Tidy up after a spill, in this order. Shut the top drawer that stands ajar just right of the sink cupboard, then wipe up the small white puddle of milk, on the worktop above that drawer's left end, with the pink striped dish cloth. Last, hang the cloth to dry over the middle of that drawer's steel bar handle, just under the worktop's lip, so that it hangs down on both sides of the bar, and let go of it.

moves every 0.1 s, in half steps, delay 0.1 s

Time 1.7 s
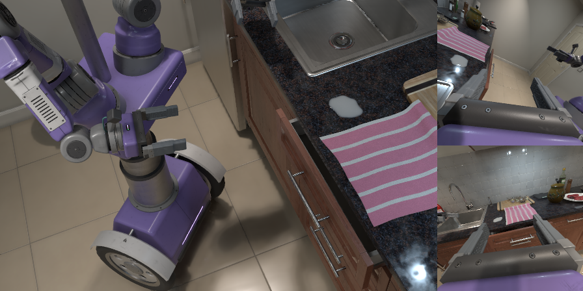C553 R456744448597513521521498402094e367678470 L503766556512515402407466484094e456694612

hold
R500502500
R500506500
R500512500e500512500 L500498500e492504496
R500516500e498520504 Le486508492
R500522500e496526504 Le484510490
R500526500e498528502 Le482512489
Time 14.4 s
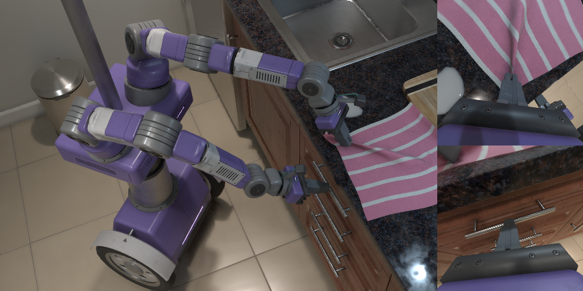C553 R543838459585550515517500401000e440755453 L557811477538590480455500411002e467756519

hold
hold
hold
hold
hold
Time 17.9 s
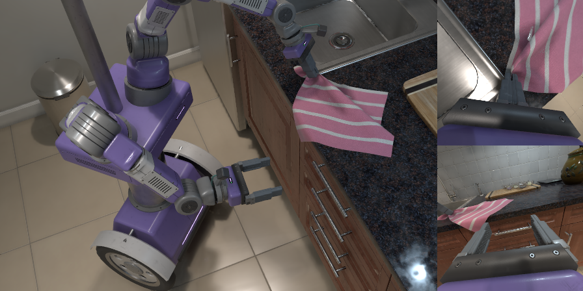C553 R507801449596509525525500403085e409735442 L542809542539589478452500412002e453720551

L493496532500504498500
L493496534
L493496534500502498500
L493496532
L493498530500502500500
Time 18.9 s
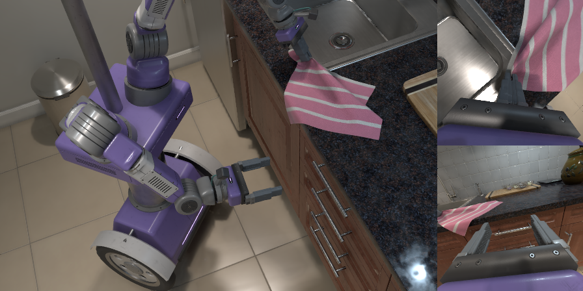C553 R507801449596509525525500403085e409735443 L539807557540589477449500414002e452716563

L502500500500500498500
hold
L502498498
L504498496
L508496494498502500500
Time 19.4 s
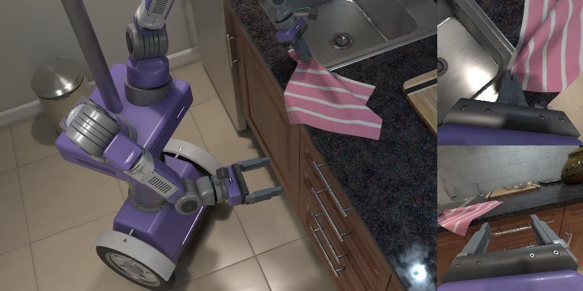C553 R507801449596509525525500403085e409735442 L539807557541588477449501414002e452716563

L510492492498502498500
L514490488498502498500
L516490484498502498500
L520488483498504496500
L521484481498504496500
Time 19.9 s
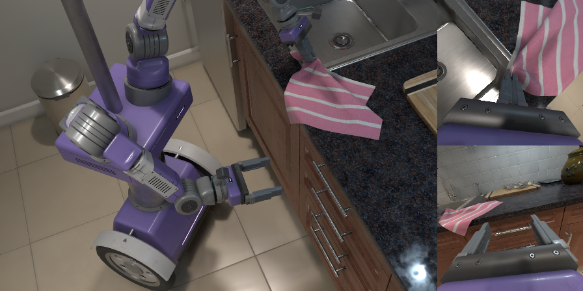C553 R507801449596509525525500403085e409735442 L542805554541588475448500415002e453717562

L521482477498504496500
L525480471498504496500
L527476467496504494500
L527472463496504494500
L527468459496504494500
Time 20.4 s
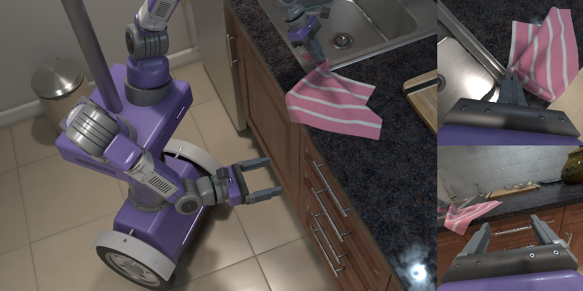C553 R507801449596509525525500403085e409735443 L549800547544585471445500417002e455719560

L527466455496504492500
L525464453496504492500
L523460447494504494500
L522454443494504492500
L522450441494504492500
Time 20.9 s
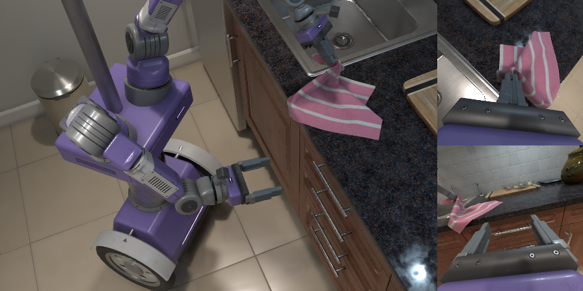C553 R507801449596509525525500403085e409735443 L555791535547581466441500419002e456720555

L516446438494506492500
L512440434494506490500
L508436434492506490500
L504434436492506490500
L498428436492506490500
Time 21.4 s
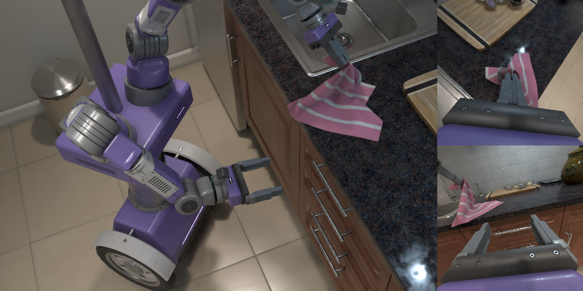C553 R507801449596509525525500403085e409735443 L560775518552575459438500422002e455721551

L490424436492506490500
L484422438492506490500
L480422439492508492500
L474422437492510492500
L468424437492510490500
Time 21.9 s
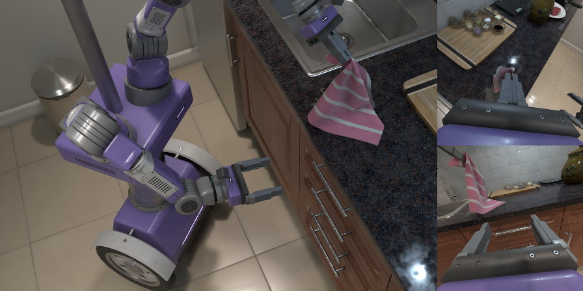C553 R507801449596509525525500403085e409735443 L557755500555567450433500426002e452721547

L458426435492512490500
L450432435492514492500e476492491
L446442435492516492500e474492491
L444450438492516492500
L444458442492514494500
